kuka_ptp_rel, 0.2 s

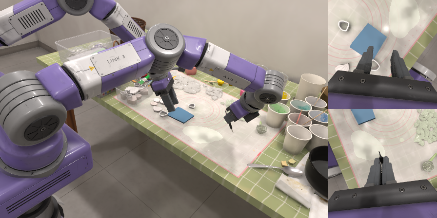R joints 1 75 -78 60 88 88 39, 579 -357 114, 25 48 -84, 96 -24 14, 7. L joints -33 68 -19 79 38 27 109, 547 -132 71, 19 -40 -90, -90 -44 0, 42. Torso joints 199. Camera -111 -636 629, 63 52 -57, 67 -74 5

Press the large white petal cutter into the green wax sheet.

R: PTP_REL {A1 2.74, A2 -0.18, A3 1.88, A4 -3.77, A5 0.52, A6 2.37, A7 3.75}
R: GRIP(0.0)
L: PTP_REL {A1 4.89, A2 -1.91, A3 2.73, A4 0.22, A5 -2.86, A6 3.91, A7 -8.76}
